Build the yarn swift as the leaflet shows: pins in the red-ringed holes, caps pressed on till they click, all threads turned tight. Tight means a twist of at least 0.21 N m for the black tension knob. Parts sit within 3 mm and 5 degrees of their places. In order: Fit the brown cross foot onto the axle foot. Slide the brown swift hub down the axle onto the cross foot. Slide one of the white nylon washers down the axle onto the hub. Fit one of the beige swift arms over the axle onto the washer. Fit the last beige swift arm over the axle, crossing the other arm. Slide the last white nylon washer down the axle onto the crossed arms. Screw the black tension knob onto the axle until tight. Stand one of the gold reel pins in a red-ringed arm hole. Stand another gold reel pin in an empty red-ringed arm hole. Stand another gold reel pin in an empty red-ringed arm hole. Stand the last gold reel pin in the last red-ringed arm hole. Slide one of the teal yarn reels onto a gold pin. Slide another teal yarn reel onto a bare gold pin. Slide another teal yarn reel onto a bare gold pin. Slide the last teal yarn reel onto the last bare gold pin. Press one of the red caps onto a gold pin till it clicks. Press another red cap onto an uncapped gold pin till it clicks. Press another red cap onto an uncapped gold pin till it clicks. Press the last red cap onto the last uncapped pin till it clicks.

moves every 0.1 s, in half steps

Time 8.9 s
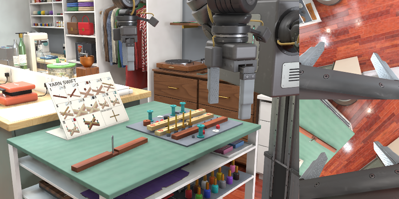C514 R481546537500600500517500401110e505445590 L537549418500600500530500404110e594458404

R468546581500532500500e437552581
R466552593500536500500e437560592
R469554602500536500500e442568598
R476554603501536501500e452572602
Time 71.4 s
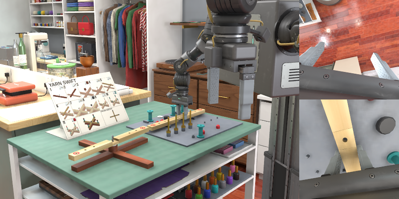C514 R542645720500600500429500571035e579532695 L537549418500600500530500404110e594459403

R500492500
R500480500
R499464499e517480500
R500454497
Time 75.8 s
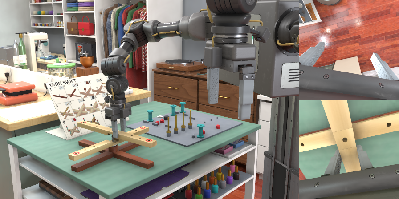C514 R466628606500600500564500577035e486524652 L537549418500600500530500404110e594459403

R491516486
R500514497
R501510501
hold
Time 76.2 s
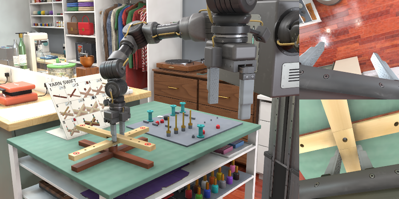C514 R465632604500600500564500577035e485527650 L537549418500600500530500404110e594459403

hold
hold
hold
R500502500
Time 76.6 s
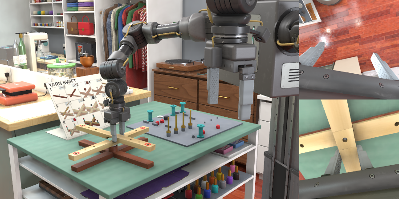C514 R465632604500600500564500577035e485527650 L537549418500600500530500404110e594459403

R500506500
R500506500
R500506500
hold
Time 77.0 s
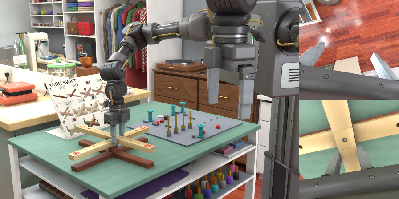C514 R465633604500600500564500577035e485528650 L537549418500600500530500404110e594459403

hold
hold
R500502500
R500504500
R500506500
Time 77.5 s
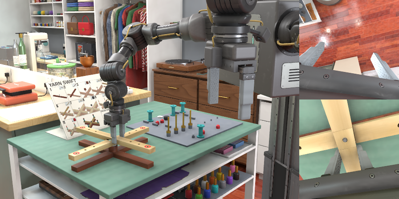C514 R465634604500600500564500577035e485528649 L537549418500600500530500404110e594459403

R500506500
hold
hold
hold
R500502500
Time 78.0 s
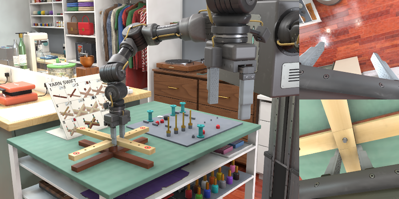C514 R465635604500600500564500577035e485529649 L537549418500600500530500404110e594459403

R500504500
hold
hold
R500500500
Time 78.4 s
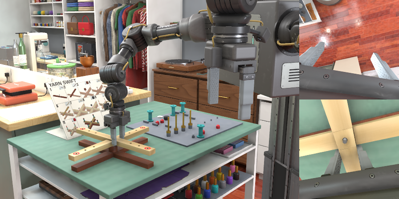C514 R465636604500600500564500577035e485529649 L537549418500600500530500404110e594459403

hold
hold
R501502499
R500506500
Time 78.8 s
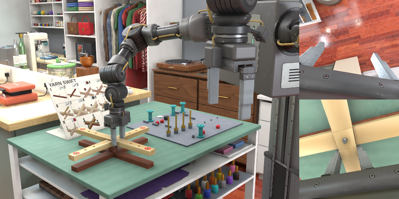C514 R465636604500600500564500577035e485529649 L537549418500600500530500404110e594459403

R500508500
R500508500
hold
hold
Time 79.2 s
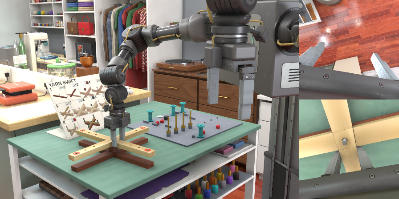C514 R465638604500600500564500577035e485530648 L537549418500600500530500404110e594459403

R500500500500500500516
hold
hold
hold
R501498501
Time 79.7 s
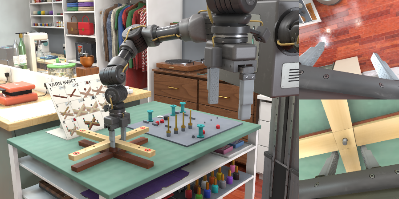C514 R465638604500600500564500577051e485530648 L537549418500600500530500404110e594459403

R501488501
R501474501
R503458508e504470516
R509452520e510466524
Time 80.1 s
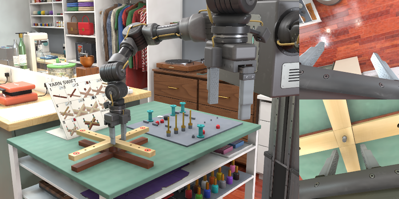C514 R465633605500600500564500577051e485527650 L537549418500600500530500404110e594459403

R513458535500498500500
R517470548500496500500
R520478562500494500500
R524482572500492500497
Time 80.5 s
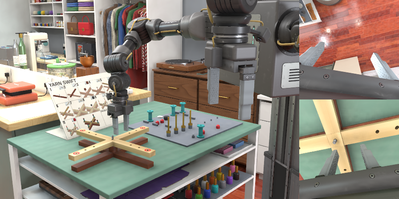C514 R468626614500600500562500578051e491522659 L537549418500600500530500404110e594459403

R531484588500490500500
R537484602500490500500
R540488610500488500500
R540492610500488500500
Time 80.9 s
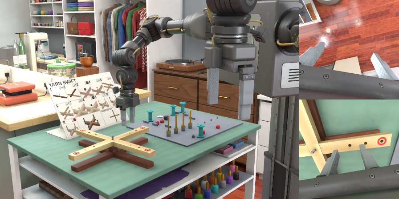C514 R475623633500600500556500583048e505520675 L537549418500600500530500404110e594459403

R539494612501488499500
R537496610501488499500
R539498612500488500500
R539500612500488500500
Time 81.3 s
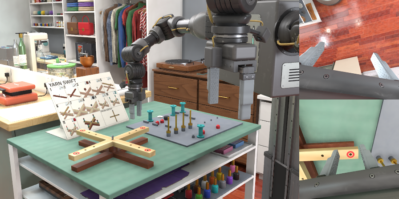C514 R483622656500600500549500587048e524520687 L537549418500600500530500404110e594459403

R539500612500488500500
R539502612500488500500
R539502612500488500500
R539504612501488499500e567506518 Le501500499
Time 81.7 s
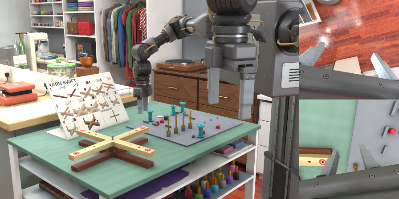C514 R491622678500600499541501591048e540520693 L537549418500600500530500404110e594459403

R539506612503488500500
R537508607501488501500
R541508612500488500500
R539510612500486500500
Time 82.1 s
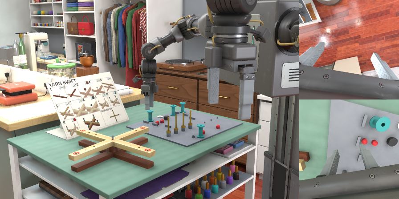C514 R499624701500600499534501594048e550520696 L537549418500600500530500404110e594459403

R537514610501486501500
R537520607501488501500
R537526607501490499500
R534530602503490500500
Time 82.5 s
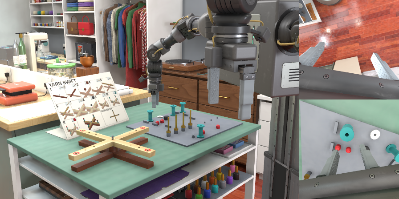C514 R507628723500600499525501597048e548520695 L537549418500600500530500404110e594459403

R529534588501490501500
R523536571501492501500
R516538552503494500500
R511540537503496500500
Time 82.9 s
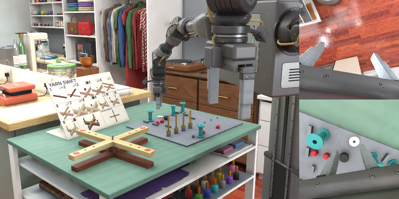C514 R512635738500600500519500598048e537523692 L537549418500600500530500404110e594459403

R510538518500498500500
R506532506
R503522500
R501512499
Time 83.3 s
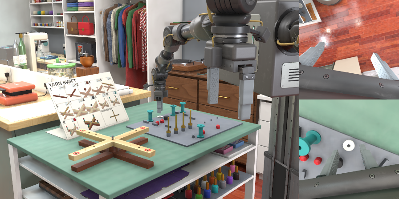C514 R513641741500600500518500598048e531531689 L537549418500600500530500404110e594459403

R501504499500500500500
hold
hold
hold
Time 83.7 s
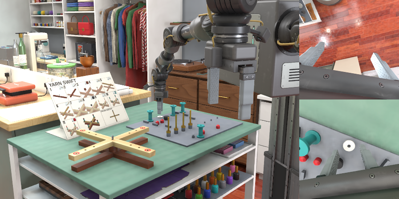C514 R513642741500600500518500598048e531531689 L537549418500600500530500404110e594459403

hold
R500506500
R500514500
R500526500
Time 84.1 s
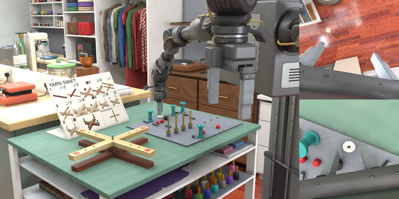C514 R513643741500600500518500598048e531533689 L537549418500600500530500404110e594459403

R500532500e508540494
R500530500
R501518501
R500510500
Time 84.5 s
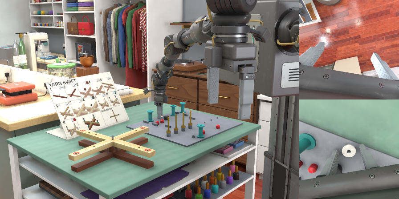C514 R513649741500600500518500598048e532540688 L537549418500600500530500404110e594459403

hold
hold
hold
R500500500500500500460
R500500500500500500460
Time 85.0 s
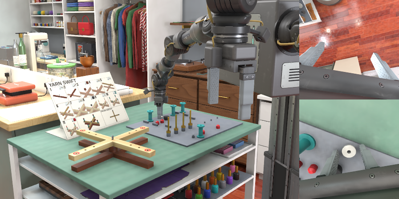C514 R513649741500600500518500598048e532541687 L537549418500600500530500404110e594459403

R500500500500500500460
R501500499500500500461
hold
R500500500
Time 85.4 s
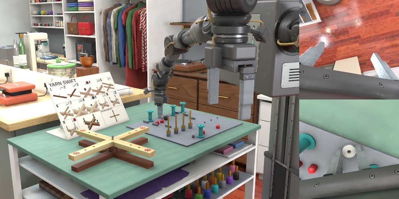C514 R513649741500600500518500598029e532541687 L537549418500600500530500404110e594459403

R499498501
R500486500
R500472500
R497452497501500501500
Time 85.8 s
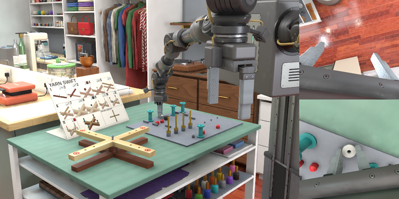C514 R513646741500600500518500598029e532537688 L537549418500600500530500404110e594459403

R496440490
R494440475500498500500
R490452459499496499500
R480460438499494499500e534452514 Le499500501
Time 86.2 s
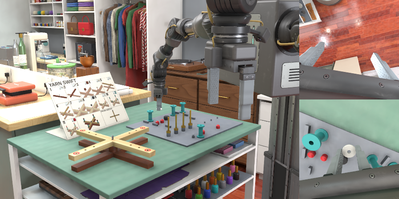C514 R511635736499600501517499599029e537522693 L537549418500600500530500404110e594459403

R471466421499492499500e531458511
R463470404499488499500
R456474391499488499500
R456482388499488499500
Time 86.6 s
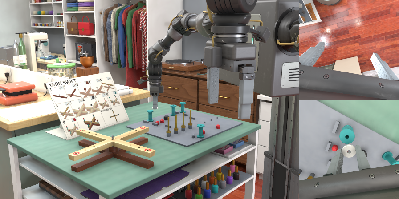C514 R505629718500600500510500599029e543515694 L537549418500600500530500404110e594458403

R456488388500488500500
R457492390500488500500
R459494388499488499500
R459494388497488500500
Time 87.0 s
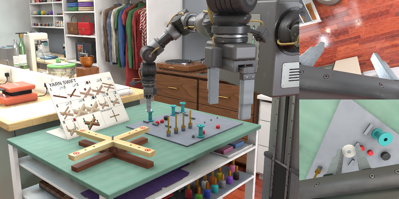C514 R496627696500600501502499600029e541515694 L537549418500600500530500404110e594458403

R457494387499488501500
R457494387500488500500
R459494388500488500500
R459494391499490499500
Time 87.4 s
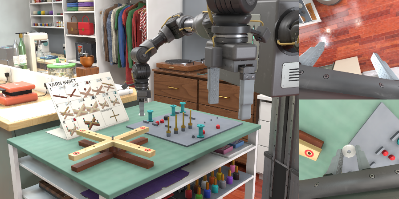C514 R488626674500600500493500600029e533520691 L537549418500600500530500404110e594458403

R459494388499490499500
R457494387500488500500
R459494388500488500500
R459494388500488500500e423526452
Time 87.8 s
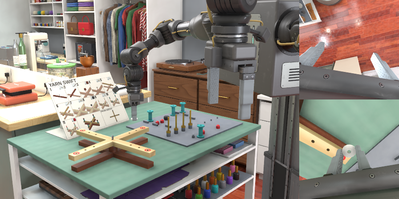C514 R479625651500600500485500599029e520526685 L537549418500600500530500404110e594458403

R460496390500488500500e419518445
R459496388500488500500
R460498393500488500500
R463500404500490500500
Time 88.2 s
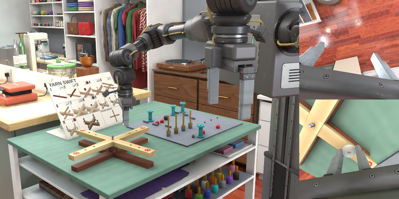C514 R471624629500600500477500597029e504530673 L537549418500600500530500404110e594459403

R470502419500492500500
R477504435
R483506449e464506456
R486508463500498500500e473498468
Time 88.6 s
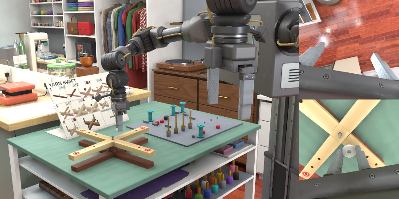C514 R465625615500600500474500596029e495533662 L537549418500600500530500404110e594459403

R491508475e480498475
R496506487e490498487
R499504496
hold
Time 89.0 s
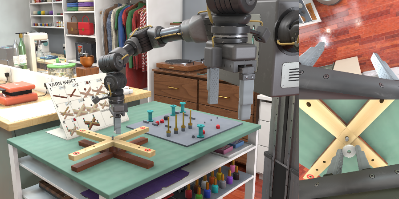C514 R464626611500600500473500596029e492533659 L537549418500600500530500404110e594458403

hold
R500500500
hold
hold
R492500497
